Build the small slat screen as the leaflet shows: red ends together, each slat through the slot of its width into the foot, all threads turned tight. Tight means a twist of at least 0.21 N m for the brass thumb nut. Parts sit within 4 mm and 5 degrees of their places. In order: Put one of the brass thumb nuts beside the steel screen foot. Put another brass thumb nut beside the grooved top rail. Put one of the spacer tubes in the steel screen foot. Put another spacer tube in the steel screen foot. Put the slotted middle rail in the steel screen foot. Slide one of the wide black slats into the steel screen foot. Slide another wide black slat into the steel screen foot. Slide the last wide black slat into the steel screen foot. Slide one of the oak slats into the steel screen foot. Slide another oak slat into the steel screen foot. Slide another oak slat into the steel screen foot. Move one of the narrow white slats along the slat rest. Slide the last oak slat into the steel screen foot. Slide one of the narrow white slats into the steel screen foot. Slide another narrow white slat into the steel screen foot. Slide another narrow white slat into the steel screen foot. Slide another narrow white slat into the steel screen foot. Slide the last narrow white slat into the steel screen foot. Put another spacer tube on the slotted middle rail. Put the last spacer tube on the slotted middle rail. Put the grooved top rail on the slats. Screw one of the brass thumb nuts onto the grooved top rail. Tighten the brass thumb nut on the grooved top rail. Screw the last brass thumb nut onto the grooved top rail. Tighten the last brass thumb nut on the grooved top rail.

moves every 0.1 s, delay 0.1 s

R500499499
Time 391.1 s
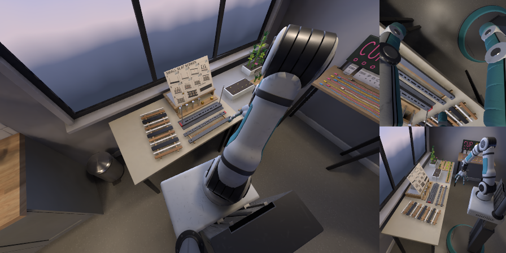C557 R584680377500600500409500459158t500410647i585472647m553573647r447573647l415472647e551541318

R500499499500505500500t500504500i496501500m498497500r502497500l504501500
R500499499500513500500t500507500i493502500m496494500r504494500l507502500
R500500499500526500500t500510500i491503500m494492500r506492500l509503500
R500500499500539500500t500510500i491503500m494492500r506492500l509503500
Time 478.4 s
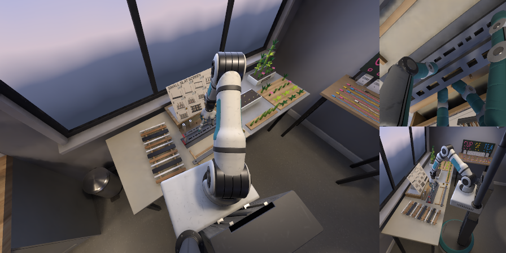C557 R532722408502600499445502583031t500474647i599468640m514518646r487518647l405469643e531572355

R500499499t500500501l487496490
R500497499t500502500i506498494
R500493499t500501500i505498496l495498495
R501488497
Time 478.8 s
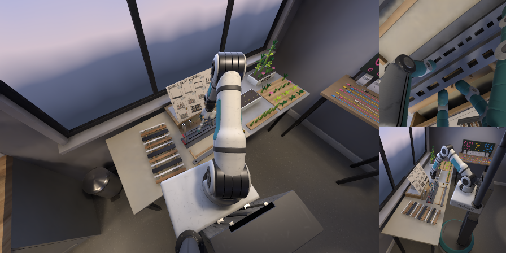C557 R533722408502600499445502583043t500470647i608465633m517524646r483523647l391465633e531572355

R503483494l498499498
R509481486t500496500m502503501r498503500
R517484474t500493500m504506501r496506500l496499496
R523488464t500490500m506508500r494508500l498500498
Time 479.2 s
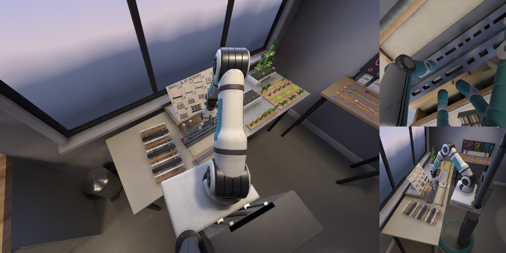C557 R534715405502600499445502583044t500470647i613463629m518524646r483524647l389464631e532566351

R525491459t500490500m506509500r493509500l499500499
R521493458500502500500t500493500l498499498
R512496460500505500500m503504500l497499497
R499499463500507500500l498499498
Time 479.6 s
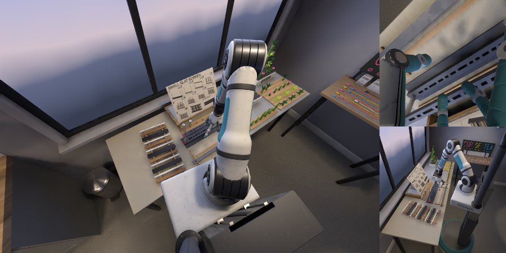C557 R544711388501600500446501584067t500458647i613463629m524534647r476533647l389464631e538557343

R487501467499509500500
R475503470499512500500
R465506473500515500500
R458508475500517501500
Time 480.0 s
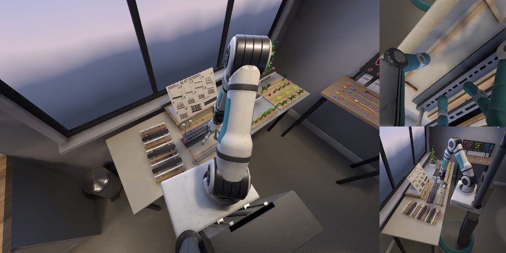C557 R539712373501600499459501591071t500457647i613463629m526535647r475535647l387463629e535553340

R455508476500517501500
R454508476500517501500
R453509476500518501500
R454509477500518500500
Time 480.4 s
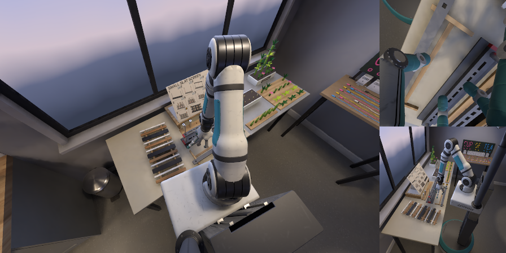C557 R520716363501600499484501599071t500457647i613463629m526535647r475535647l387463629e522554340

R454509476500518500500
R454509476500518500500
R454509477500517500500
R453509477500517501500
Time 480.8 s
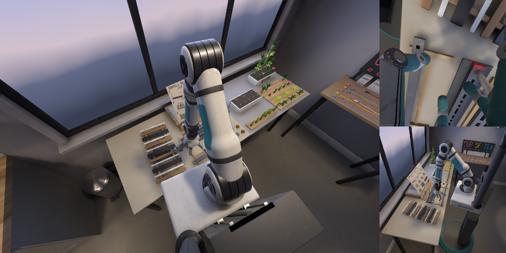C557 R499720352501600499511501599071t500457647i613463629m526535647r475535647l387463629e505557339

R453509477501518501500
R454508477501518500500
R454507478500518500500
R453507478500518500500
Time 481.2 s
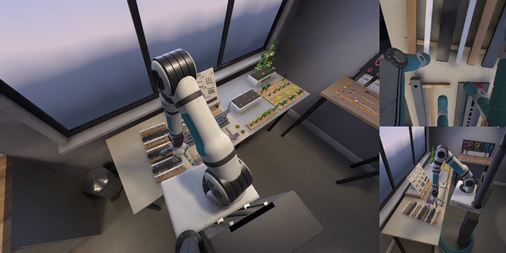C557 R479724342500600499537500593071t500457647i613463629m526535647r475535647l387463629e487561332

R453508478501518500500
R453508478501518500500
R453508477500518500500
R454508476500518501500
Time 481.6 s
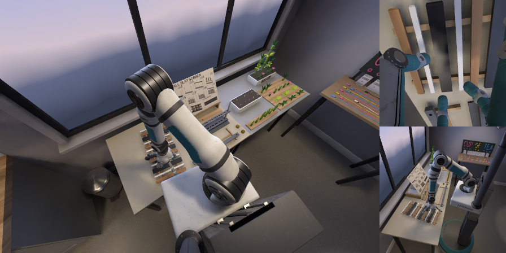C557 R458728332501600500561499579071t500457647i613463629m526535647r475535647l387463629e472565321

R455508477500517501500
R457510478500517501500
R460514480500518501500
R471518485500516501500
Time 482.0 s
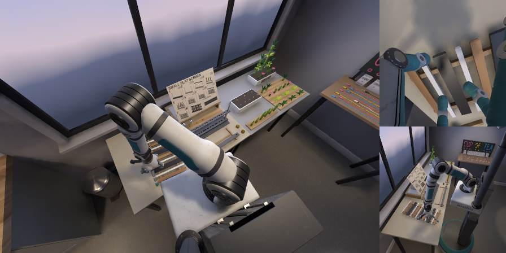C557 R437733322501600500580499560071t500457647i613463629m526535647r475535647l387463629e461572311

R487521492500512501500
R498517498500507501500
hold
R501500500
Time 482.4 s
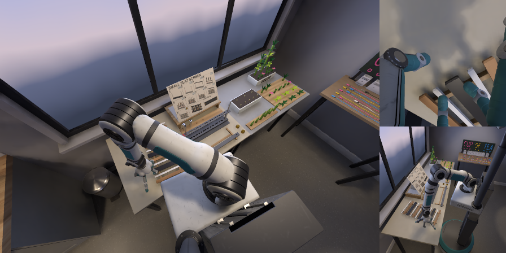C556 R429741318501600500590499544071t500457647i613463629m526535647r475535647l387463629e455580308

hold
hold
R501504500
R502510500
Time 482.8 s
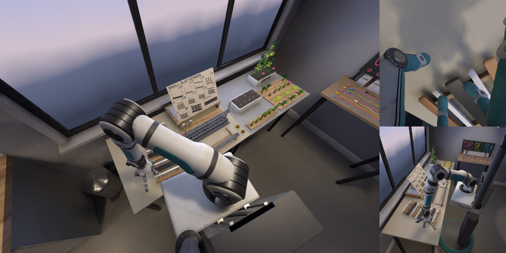C557 R429742318500600500590500544071t500457647i613463629m526535647r475535647l387463629e455581308

R502513500
R501513500t500502500m499498500r501498500
R501509500t500505500m497496500r503496500
Rt500505500m497496500r503496500
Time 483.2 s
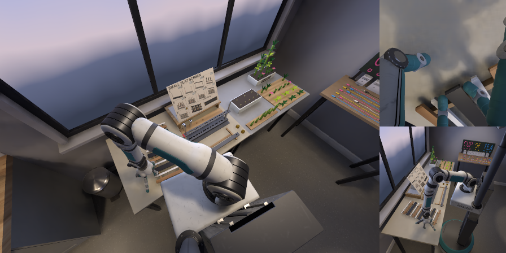C557 R429748318500600500590500544069t500458647i613463629m525534647r475534647l387463629e453586309

R501500499t500505500m497496500r503496500
Rt500504500m497496500r503496500
Rt500503499i498501501m498498499r502498499l501500501
Ri496501504l503501503
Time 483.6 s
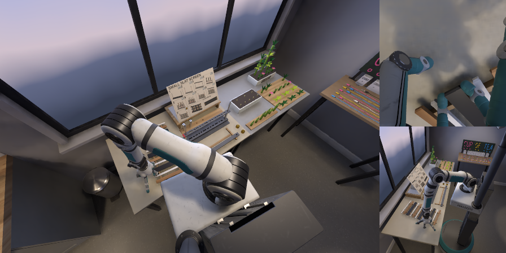C557 R429748318500600500590500544058t500464647i612463630m523530647r477530647l387463629e453587309

Ri494502505l504502504
Ri494502505l504502504
R502496500i497501502l503501503
R502491500
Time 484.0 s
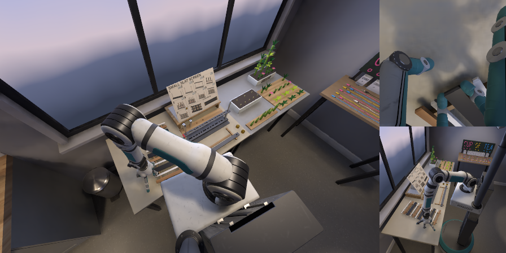C557 R429748318500600500590500544057t500465646i603466637m523530646r477529646l391465633e453587309

R502480500i504499497l502500501
R504470501
R509461503l502500501
R514455506l504501503
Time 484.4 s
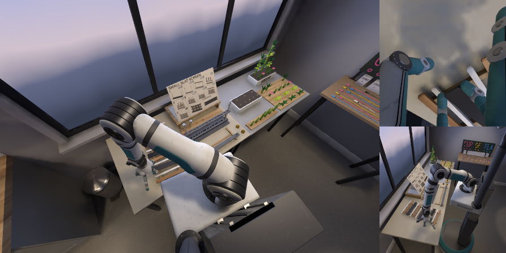C557 R431738318500600500590500544057t500465646i605466637m523530646r477529646l394465635e456579308

R520453509l504502503
R526453512
R531456514
R535460515
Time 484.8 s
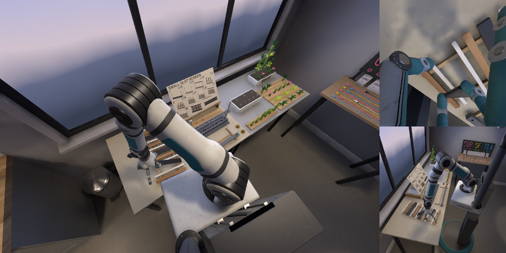C557 R440718323500600500590500544057t500465646i605466636m523530646r477529646l398467638e468561308

R537465516500500500500
R539470517
R538475517
R535477516
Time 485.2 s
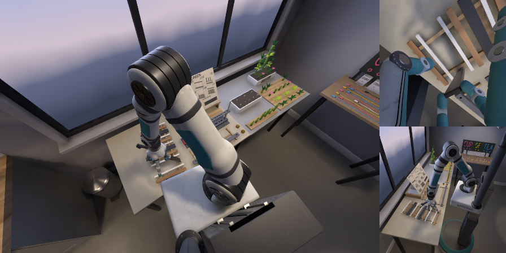C557 R456703330499600500590501544057t500465646i605466636m523530646r477529646l398467638e485547309

R529477513
R523477510
R515480506
R509483503
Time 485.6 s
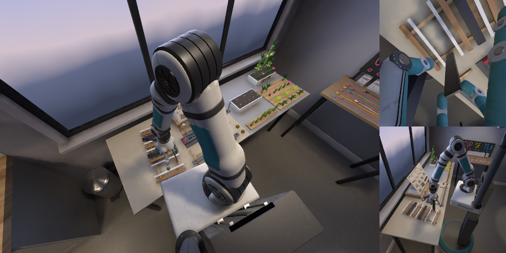C557 R467693336499600500590501544057t500465646i605466636m523530646r477529646l398467638e499539307

R505490502
R502496501
hold
hold
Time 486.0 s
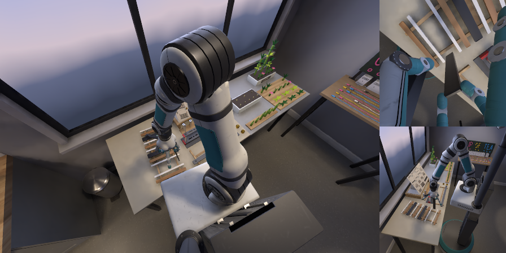C557 R468690337500600500590500544057t500465646i605466636m523530646r477529646l398467638e503537305

hold
hold
hold
hold
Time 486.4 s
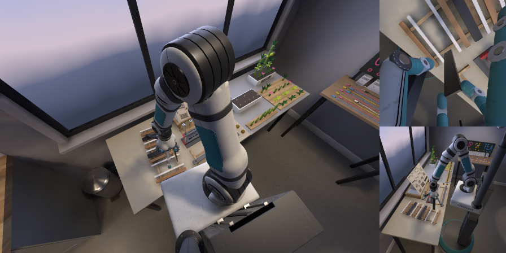C557 R468690337500600500590500544057t500465646i605466636m523530646r477529646l398467638e503537305

hold
hold
R502499500t500501499m498499499r502498499
R504498502500499500500t500505498i500500499m496496498r504496498l502500501
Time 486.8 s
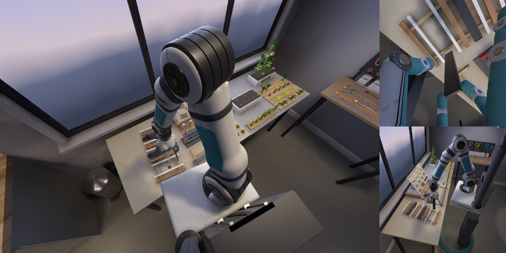C557 R468690337500600500590500544057t500465646i605466636m523530646r477529646l398467638e503537305

R508497504500497500500t500508497i498500501m494494497r506493497l506502503
R512496507500495500500i497501502m494494498l507502504
R518494511500493500500t500505499i498500501m493494498r507495498l506502504
R523492516500490500500t500503499r507496498l504501503
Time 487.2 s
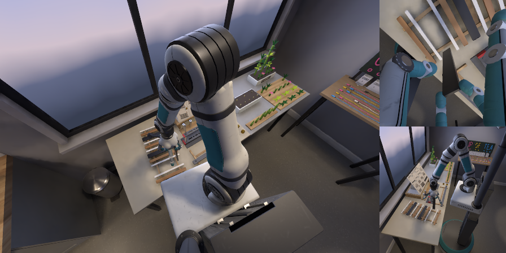C557 R471689339500600500588500548047t500472643i600467640m522526645r478525645l403469641e505536305

R529491520500487500500i502500499l505502503
R534489522500485500500t500501500l505501502
R537488524500484500500i503499498r507498499
R539488526501483500500l502501501
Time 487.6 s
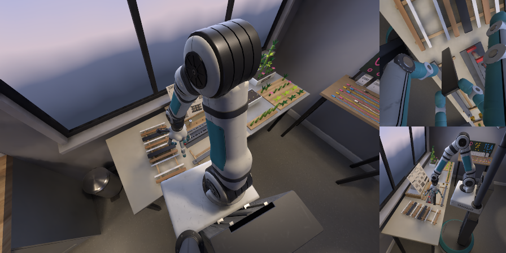C557 R485685349499600499575501566042t500475642i599468641m522523645r478522644l410471645e512534306

R539488527501483499500
R539488527500483499500
R539487527500483499500
R539487527501482499500
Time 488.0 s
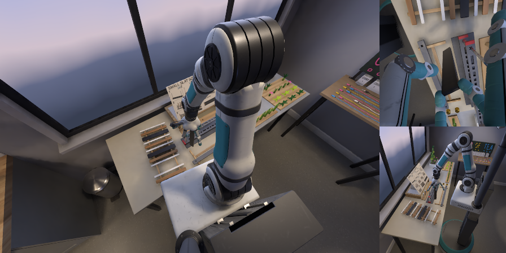C557 R502680361499600499556501583042t500476643i600467640m522523645r478522645l411471645e520533306

R539487528501482499500
R540487528500483499500
R540488527500483500500
R539488527500482500500
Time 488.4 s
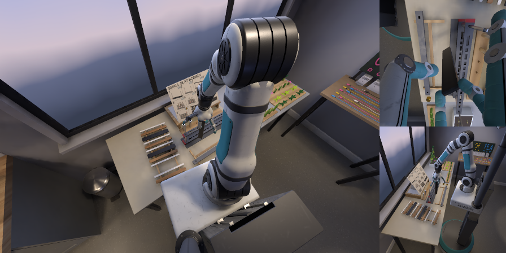C557 R517675372500600500535501594042t500476643i600467640m522523645r478522645l411471645e526533308

R539488527501482499500
R539487527501482499500
R538487526500483499500
R538488526500483499500
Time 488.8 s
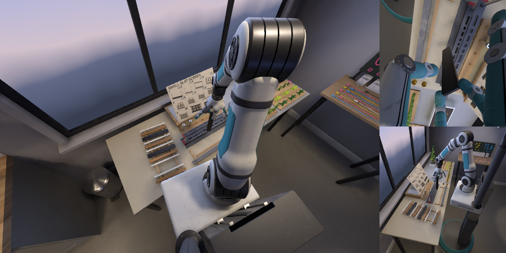C557 R536669386499600500505500600042t500476643i600467640m522523645r478522645l411471645e531535312

R537488527501482500500
R536488527501483500500
R532489527500483499500
R526490527500483499500
